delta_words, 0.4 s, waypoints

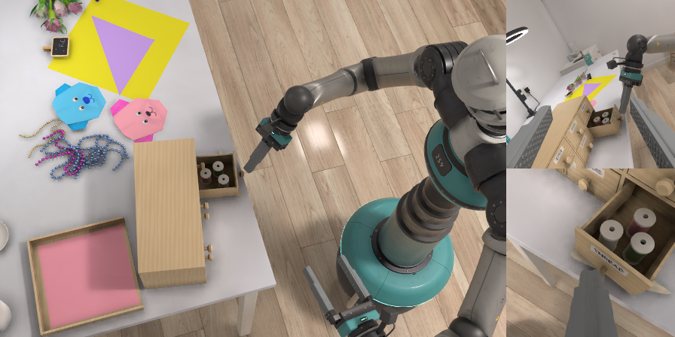R 51 1482 704, -48 77 -42, -67 -1 74, 0. L 198 1246 371, -44 7 89, 84 39 38, 80. Camera 1544, 4 90 43, 100 -4 0

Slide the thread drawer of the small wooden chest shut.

R left 2 down 2 tipaway 0 L right 0
